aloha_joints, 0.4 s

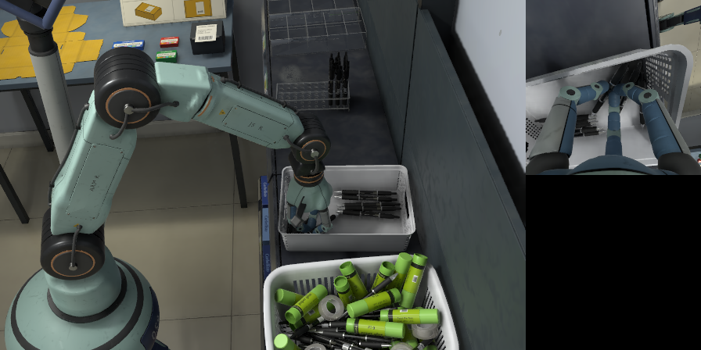R joints -13 17 105 -2 51 -117, 447 101 29, 0 -1 -100, -67 74 -1, 5, tips 0 -16 147, 7 5 146, -5 5 146. Torso joints 292. Base. Camera 434 -744 1012, -7 72 -69, 100 1 -8
[-0.227, 0.296, 1.838, -0.043, 0.893, -2.049, 0.04, 0.000, -0.016, 0.147, 0.007, 0.005, 0.146, -0.005, 0.005, 0.146, 0.292, 0.000, 0.000, 0.000]

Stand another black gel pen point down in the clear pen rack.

[-0.230, 0.214, 1.737, -0.038, 1.077, -2.054, 0.00, 0.000, -0.007, 0.142, -0.002, -0.001, 0.140, 0.002, -0.002, 0.140, 0.293, 0.000, 0.000, 0.000]
